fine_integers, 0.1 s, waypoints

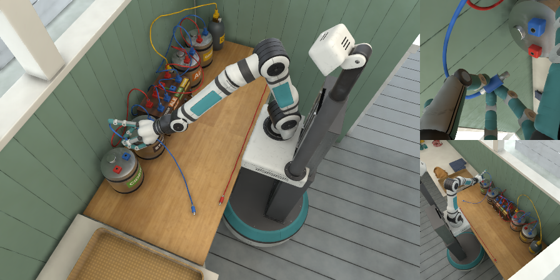R 624 356 351, 80 42 -42, -46 89 1, 13, tips 0 -14 145, 112 -36 129, 8 13 145, -7 13 145, -99 -31 141. Base. Camera 66 807 1395, 20 -48 -86, -93 -38 0
62396,35622,35138,-4710,19646,3092,1296,0,-1382,14534,11178,-3645,12932,760,1270,14537,-695,1308,14508,-9899,-3125,14085,0,0,0

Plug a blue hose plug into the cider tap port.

64533,36444,30333,-4485,19656,2708,1856,0,1961,11664,11152,-3659,12969,-857,-1422,12236,873,-1293,12290,-9940,-3133,14059,2,-80,-1
